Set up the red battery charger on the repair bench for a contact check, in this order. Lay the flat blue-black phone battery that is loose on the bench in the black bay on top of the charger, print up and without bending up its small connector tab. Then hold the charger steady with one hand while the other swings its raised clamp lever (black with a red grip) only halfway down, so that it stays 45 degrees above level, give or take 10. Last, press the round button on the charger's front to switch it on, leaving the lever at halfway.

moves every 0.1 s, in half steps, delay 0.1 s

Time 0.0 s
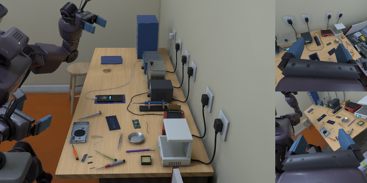C529 R425612420534521592588527461094e359668353 L453587575587533463459506409094e394643637

hold
R502508500500500502500 L504510500500500502500
R506526501e500520500 L508530501e491514511
R508546501500500504500e504540502 L510550501500500504500e492528519
R505532507503496490500e461494473 L510562499e498540516
R511516511506494481500e419418448 L504552498e503542510
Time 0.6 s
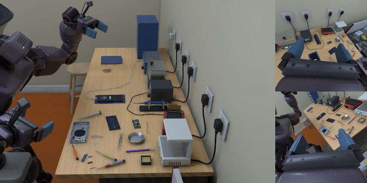C529 R427619420534520592589526462094e355671351 L456597575586535463458504409094e393649639

R514556504501498506500e412402458 L490536499e507538509
R523604497496504532500e438440483 L494536501e509536507
R525602493497504530500e472486497 L500534498500500498500e511534507
R512560497498502516500e500512498 L492516497500500496500e513522510
L488498499500500496500e511506507
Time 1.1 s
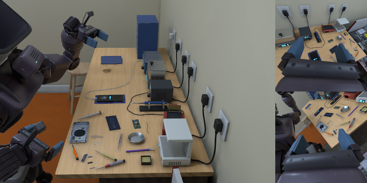C529 R430638420531525592584538461094e343659346 L454605575587533463459506409094e395658642

Le502498504
hold
R500502500
hold
hold
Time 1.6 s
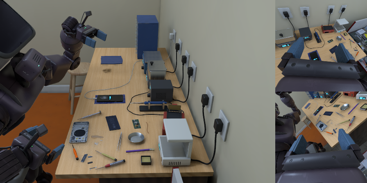C529 R431638420531526591584538461094e343660346 L453605575587533463459506409094e396658642

L500502500500502500500
L502504496
L507506491502504500500
L508506485504506500500e510496497
L512508479504508502500e514496498
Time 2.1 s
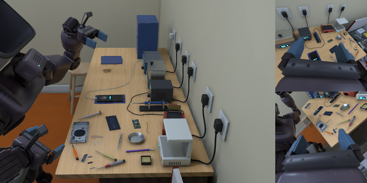C529 R431638420531526591584538461094e343660346 L454605573586534461456507410094e396657642

L515512476504510504500e514494498
L515514472504512504500e514496498
L516516468506514503500e519496496
L518520462506516503500e521494494
L521522458506518505500e521492494
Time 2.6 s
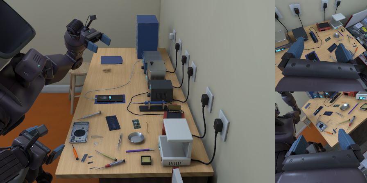C529 R431638420531526591584538461094e343660346 L459609565579538453446509416094e401656641

L519522456506520505500e521490494
L519526454507520505500e523490495
L520532452507520505500e523488493
L518532450507520505500e525488493
L516534449507522507500e525486493
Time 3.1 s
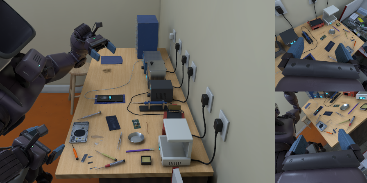C529 R431638420531526591584538461094e343660346 L463617552568545442431512428094e407652640

L518538450507522507500e525486493
L516540451507520507500
L512542451507520507500
L511544453507520507500e521482492
L511546455507520507500e519480494
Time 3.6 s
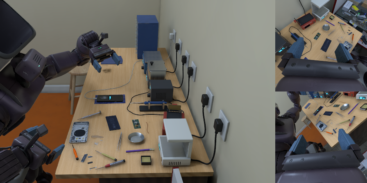C529 R431638420531526591584538461094e343660346 L467627539553554434418511443094e413648637

L509548459507520507500e517480496
L508550463505518507500e517482492
L508550467505516507500e515482494
L503548470505514507500e515480494
L503548474505514507500e513480495
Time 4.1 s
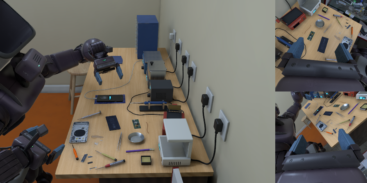C529 R431638420531526591584538461094e343660346 L469640529539560430410509457094e418643636

L504550478505512507500e511480495
L502546482505512507500e511482495
L500544486505510507500e508482497
L501546490503508506500e504480498
L503542492503506506500e504482500
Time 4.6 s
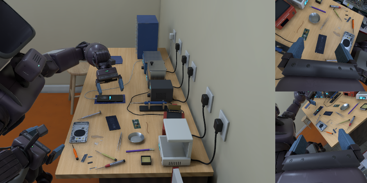C529 R431638420531526591584538461094e343660346 L470652525528565430406505467094e420638635

L501536494504506504500e504486500
L500536496504506504500e504488498
L498532500504504504500e502488498
L498528500502504504500e502490498
L500524500502504502500e502490498
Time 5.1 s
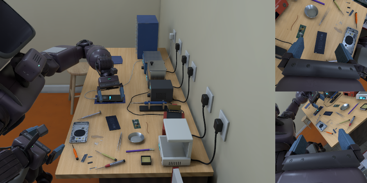C529 R431638420531526591584538461094e343660346 L470661524522568430404502472094e421635634

L500524502502502502500e500492500
L500516502502500502500e500492500
L500514502e500496500
L502510500e502496498
L500506500500502500500
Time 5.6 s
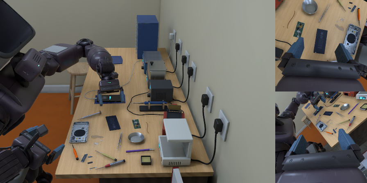C529 R431638420531526591584538461094e343660346 L470666524520569431404500472094e422633634

hold
hold
L500500500500500500474
L501508488
L503516474
L507528455500502502500
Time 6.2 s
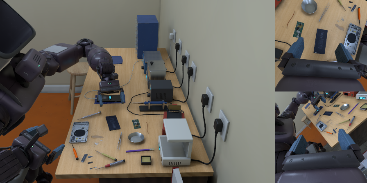C529 R431638420531526591584538461094e343660346 L470667523520569431404500473094e424635633

L509536439
L510544433
L509546441502502500500
L505548460
L503546478e514526481
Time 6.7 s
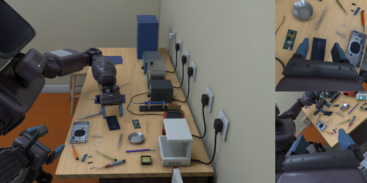C529 R431638420531526591584538461094e343660346 L472677508517570431403499475068e437648622

L501540492
L500528498
L498520500
L500510502
hold
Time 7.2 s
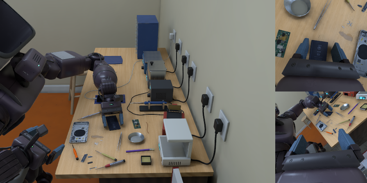C529 R431638420531526591584538461094e343660346 L472684506518570430403500475068e437651621

L500510500
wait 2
L500504500
L500500500502500502460
L500500500500500502460
L500500500500500500460
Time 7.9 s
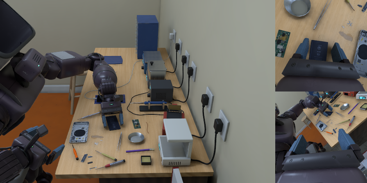C529 R431638420531526591584538461094e343660346 L472684506518570431403500475068e437651621

L500500502500500500500
hold
L500500500500500502460
L500498498500500500490
L500490500500500500490
